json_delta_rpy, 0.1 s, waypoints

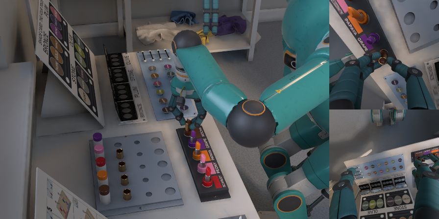R 385 -49 256, 0 0 -100, 0 100 0, 126, tips 0 -75 146, 12 74 147, -12 74 147. L 446 174 55, -4 1 -100, 94 -33 -4, 10, tips 0 14 146, 12 -15 147, -12 -12 147. Camera 518 1133 816, -1 -80 -60, -100 1 0

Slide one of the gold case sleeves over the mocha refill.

{"right": {"position": {"x": 0.0, "y": 0.3, "z": 0.3}}, "left": {"position": {"x": 0.1, "y": 0.0, "z": -0.7}, "rotation": {"roll": -0.2, "pitch": 0.0, "yaw": 0.0}, "grip": 0.26, "thumb": {"thumb_x": 0.0, "thumb_y": 13.5, "thumb_z": 0.0}, "index": {"index_x": 0.0, "index_y": -13.7, "index_z": 0.0}, "middle": {"middle_x": 0.0, "middle_y": -14.4, "middle_z": -0.1}}}
